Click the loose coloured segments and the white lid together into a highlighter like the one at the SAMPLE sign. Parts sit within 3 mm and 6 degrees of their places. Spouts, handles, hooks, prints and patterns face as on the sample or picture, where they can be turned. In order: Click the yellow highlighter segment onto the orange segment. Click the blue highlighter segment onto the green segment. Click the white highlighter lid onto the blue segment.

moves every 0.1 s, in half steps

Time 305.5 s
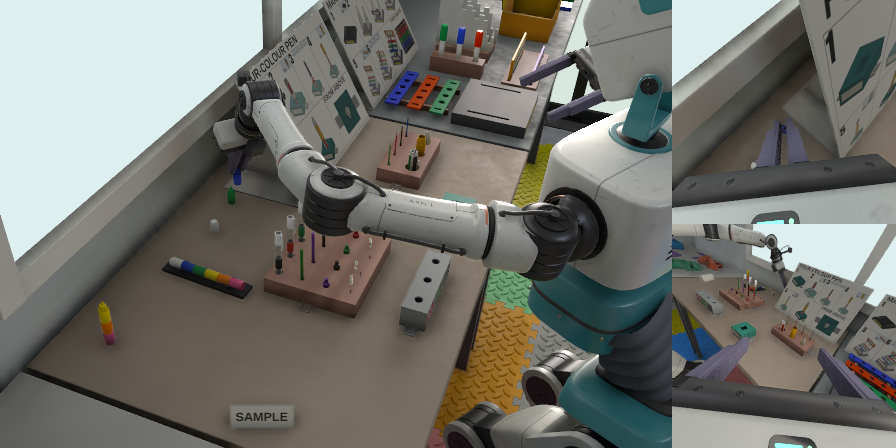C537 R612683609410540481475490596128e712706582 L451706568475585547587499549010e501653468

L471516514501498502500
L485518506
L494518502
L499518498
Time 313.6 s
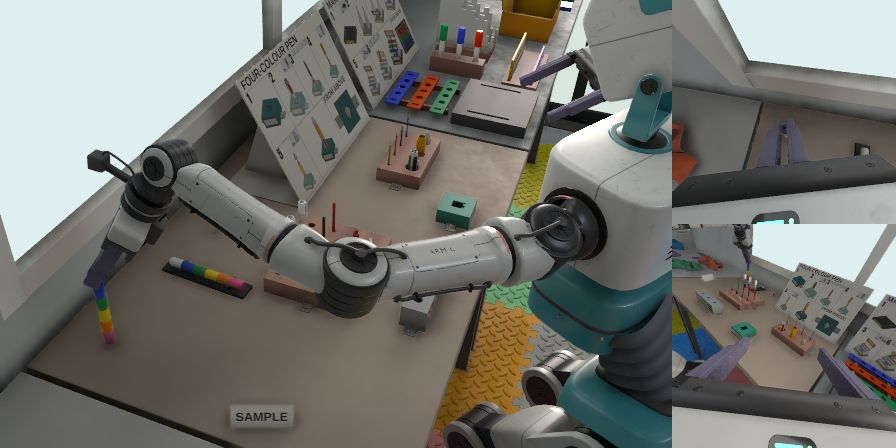C537 R612683609410540481475490596128e712706582 L407693465446584502505500600010e507655427

hold
hold
hold
hold
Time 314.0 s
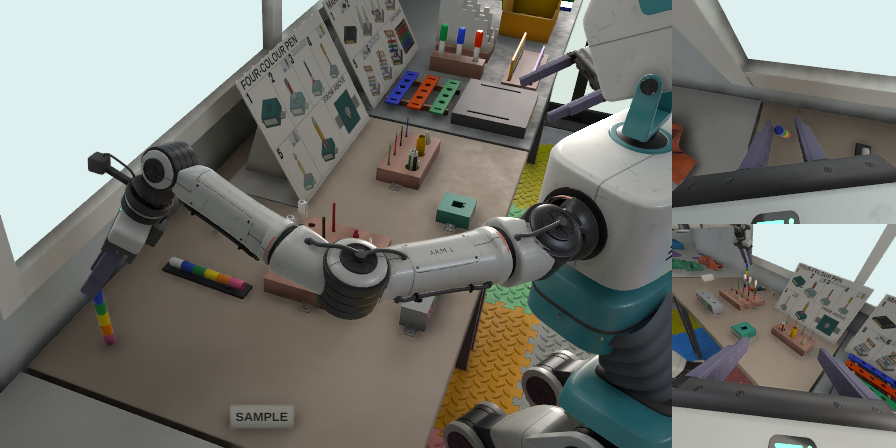C537 R612683609410540481475490596128e712706582 L407694465446584502505500600040e507655427

hold
hold
L500484500500502500500
L502468506499504498500
L514458529499508498500
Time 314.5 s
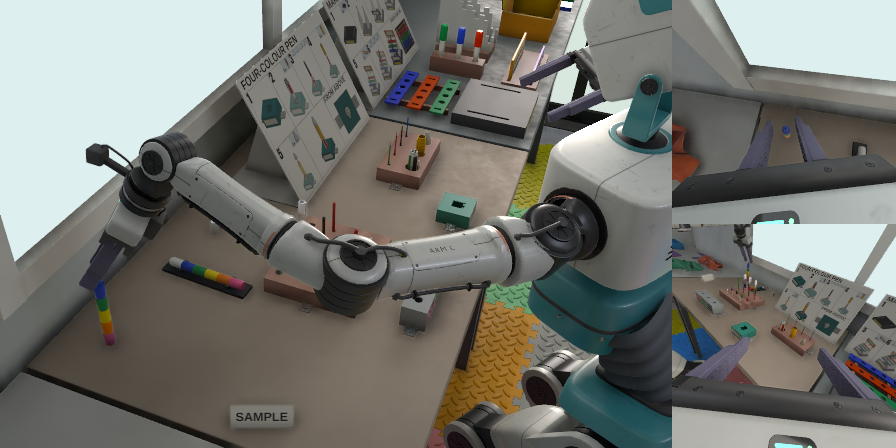C537 R612683609410540481475490596128e712706582 L408689466447585503507500600040e507654428

L526462556499512498500
L537482578499514498500e495484515
L541506589499516498500
L542522591499516498500
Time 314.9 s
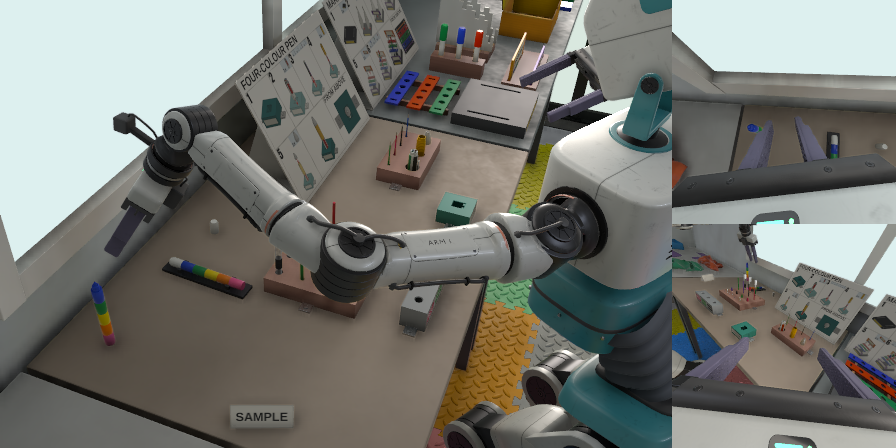C537 R612683609410540481475490596128e712706582 L416687483449585509518501598040e506651431

L542532591500516496500
L541536589500518496500
L541540589499518498500
L542542585499518498500
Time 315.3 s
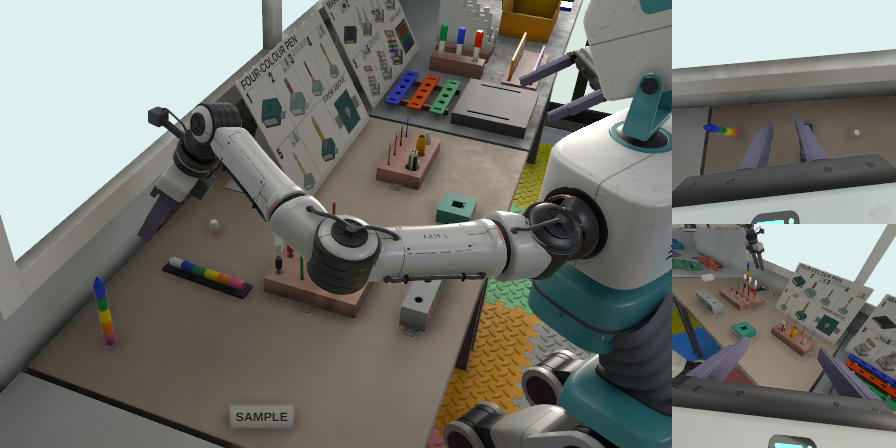C537 R612683609410540481475490596128e712706582 L424695503452586514530501595040e504652435

L542542585501518497500
L540544585501516497500e494494533
L540544585499518498500e492494540
L540542585499518498500
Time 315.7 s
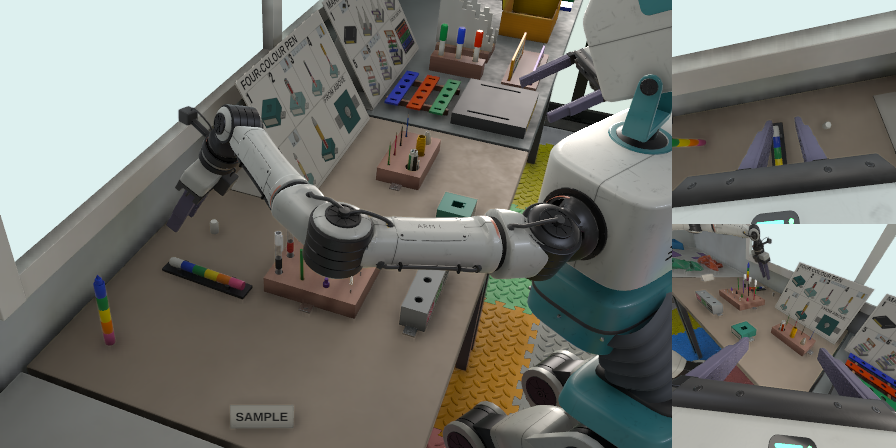C537 R612683609410540481475490596128e712706582 L433704521455587520542501591040e502651443

L541546583500516496500
L539544582501516497500
L536540574499514498500
L529530557499510498500
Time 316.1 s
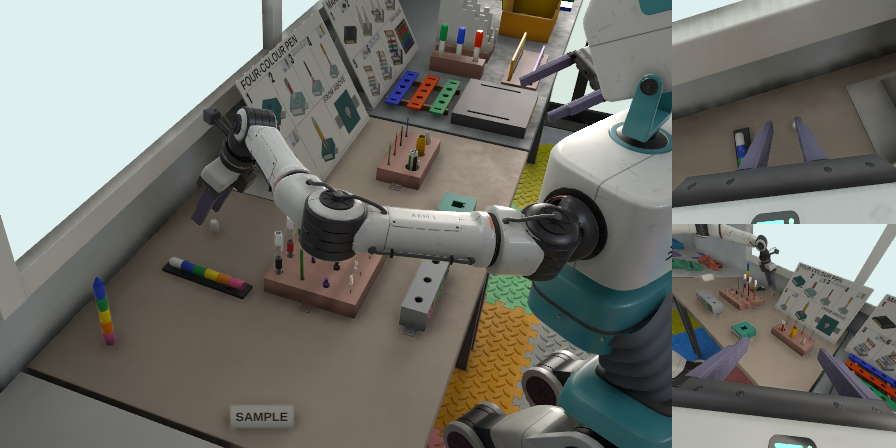C537 R612683609410540481475490596128e712706582 L441714538459588524552501586040e501653453

L519520538
L509510518502502499500
L503504507
hold
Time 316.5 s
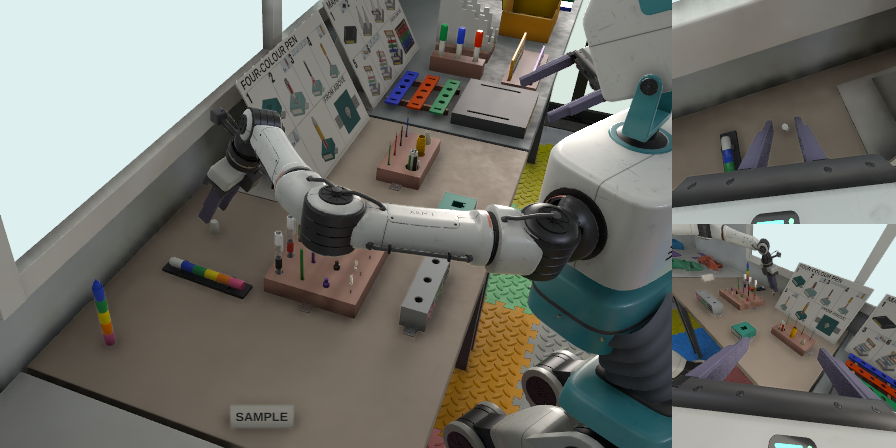C537 R612683609410540481475490596128e712706582 L443716542460588525553500585040e500654456

hold
hold
L498510501
L498522501
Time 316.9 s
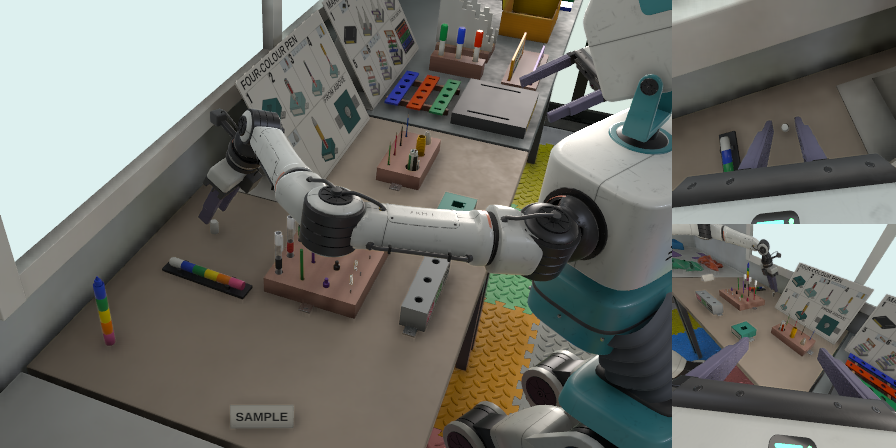C537 R612683609410540481475490596128e712706582 L443717542460588525553500585040e500654457

L498532501
L498534501
L498530501
L500526500
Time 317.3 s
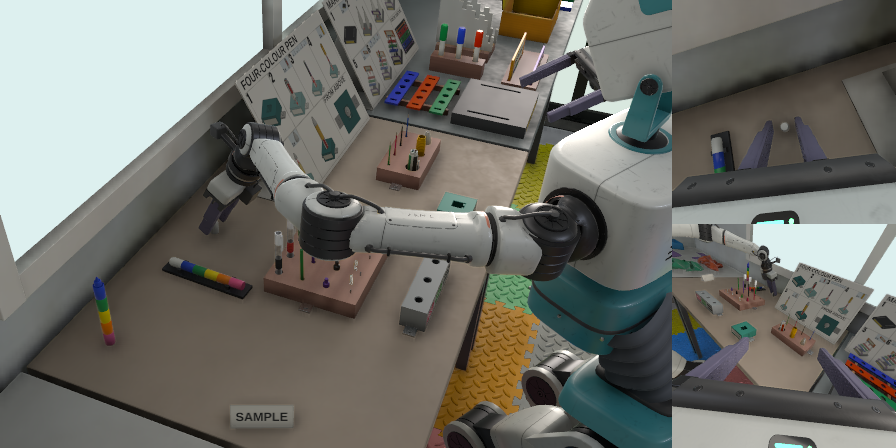C537 R612683609410540481475490596128e712706582 L442724542460588525553500585040e500656457

L502514499
hold
hold
L500500500500500500460
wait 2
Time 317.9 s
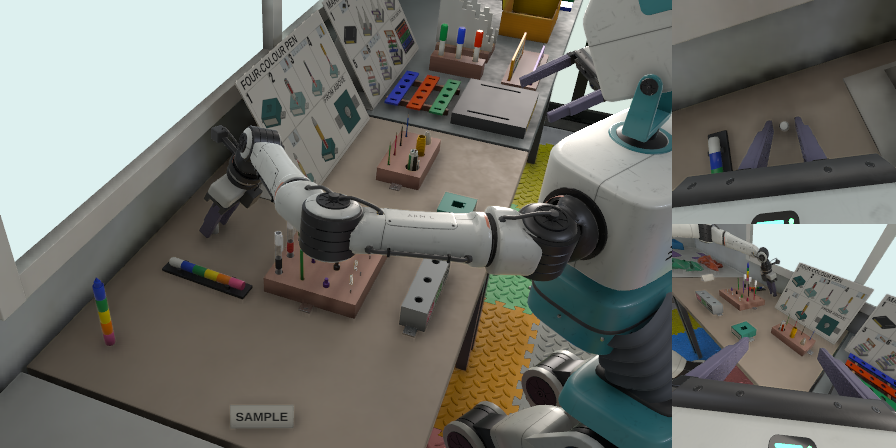C537 R612683609410540481475490596128e712706582 L443725542460588525553500585040e500657457

hold
hold
hold
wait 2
L500484500500498500500
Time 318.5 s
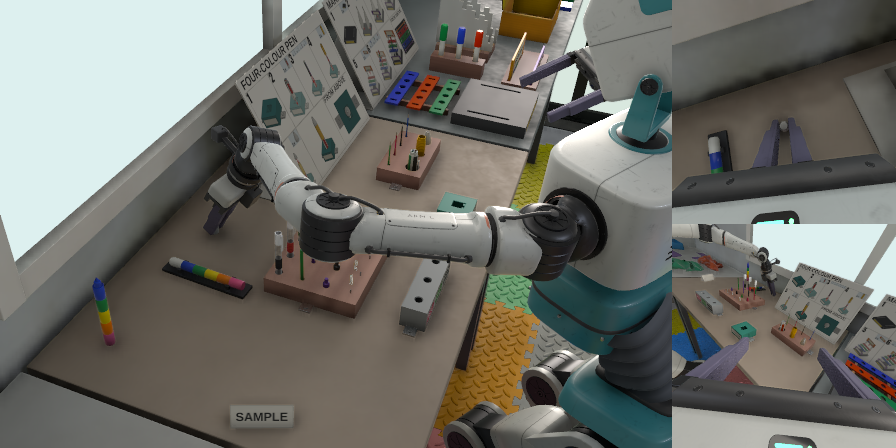C537 R612683609410540481475490596128e712706582 L443725542460588525553500585017e500657457

L497464499500494500500
L494438490500490500500e502472499
L489424477500486500500
L478428450500484500500
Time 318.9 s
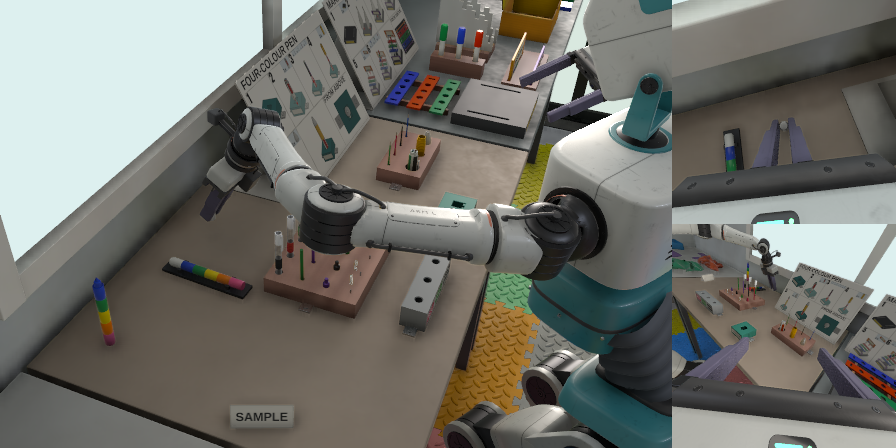C537 R612683609410540481475490596128e712706582 L441713540458588523547500588017e501652456

L468444429498482501500
L461454417498480501500
L457460414500480500500
L459462411500482500500
